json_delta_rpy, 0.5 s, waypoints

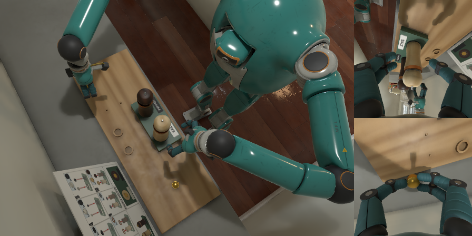R 607 -160 120, 0 0 -100, 26 97 0, 17, tips 0 -19 129, 12 16 131, -12 15 131. L 447 162 152, 15 -47 -87, 96 30 0, 66, tips 0 42 142, 12 -41 143, -12 -41 143. Base. Camera 647 326 1010, -25 -24 -94, -84 54 9

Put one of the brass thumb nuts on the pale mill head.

{"right": {"position": {"x": -22.6, "y": 75.7, "z": 41.2}, "rotation": {"roll": 0.4, "pitch": 0.0, "yaw": 21.3}, "grip": 0.02, "thumb": {"thumb_x": 0.0, "thumb_y": 3.3, "thumb_z": -1.2}, "index": {"index_x": 0.0, "index_y": -5.0, "index_z": -3.0}, "middle": {"middle_x": 0.0, "middle_y": -3.9, "middle_z": -1.1}}, "left": {"position": {"x": 11.4, "y": 1.6, "z": -23.5}, "rotation": {"roll": -19.7, "pitch": -5.9, "yaw": -7.1}, "thumb": {"thumb_x": 0.0, "thumb_y": -0.2, "thumb_z": 0.0}, "index": {"index_x": 0.0, "index_y": 0.1, "index_z": 0.1}, "middle": {"middle_x": 0.0, "middle_y": 0.0, "middle_z": 0.3}}, "base": {"forward": -0.1, "left": -0.4, "turn_left": 0.0}}
